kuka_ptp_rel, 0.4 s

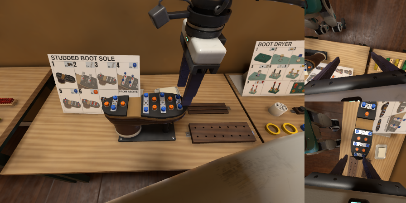R joints 112 50 -89 123 -68 97 1, 348 -186 1036, 1 0 -100, 96 -28 1, 60. L joints -10 119 25 109 122 -93 29, 366 381 1088, 0 0 -100, 0 100 0, 128. Torso joints 344. Base. Head -18 52. Camera 142 -22 1306, 59 -19 -79, -31 -95 0

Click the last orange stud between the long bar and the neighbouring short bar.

R: PTP_REL {A1 2.87, A2 14.91, A3 4.12, A4 6.47, A5 4.64, A6 6.98, A7 -6.14}
L: PTP_REL {A1 -0.08, A2 -0.10, A3 -0.07, A4 -0.13, A5 -0.08, A6 0.01, A7 -0.17}
